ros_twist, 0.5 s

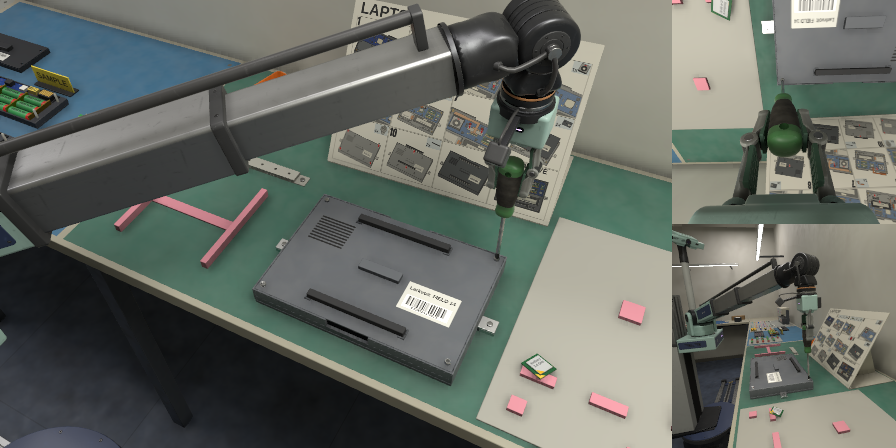R 595 -735 202, 0 0 -100, 0 100 0, 31. Base. Camera -59 -847 820, 58 35 -74, 46 -88 -6

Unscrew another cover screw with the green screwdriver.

twist: {linear: {x: -0.007, y: -0.003, z: 0.001}, angular: {x: 0.00, y: 0.01, z: 2.20}}
gripper: {position: 0.022}
cmd_vel: {linear: {x: 0.000, y: 0.000}, angular: {z: 0.000}}
